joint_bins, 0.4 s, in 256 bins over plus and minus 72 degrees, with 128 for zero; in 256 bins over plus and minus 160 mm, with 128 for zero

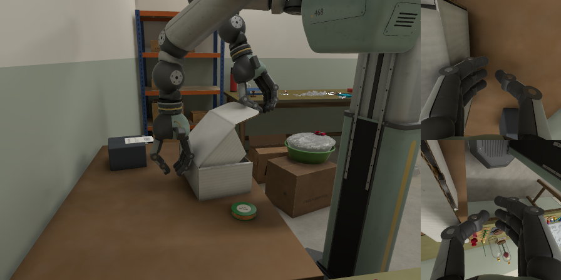R joints 94 35 -106 128 -56 9 1, 317 -23 203, -27 35 -89, -96 -9 26, 8, tips 0 -11 143, 23 15 146, 0 14 147, -23 14 146. L joints 88 -5 -125 61 -57 15 -19, 576 -18 60, 0 -1 -100, 100 0 0, 12, tips 0 16 145, 23 -13 146, 0 -14 147, -23 -13 146. Torso joints 802. Base. Camera 693 623 340, -31 -90 -30, -95 33 1

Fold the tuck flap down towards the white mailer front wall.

121 125 120 137 134 92 132 34 128 126 129 128 128 128 128 128 128 128 128 128 128 128 128 128 128 128 128 27 128 128 128 128 127 128 128 128 128 128 128 129 129 128 128 128
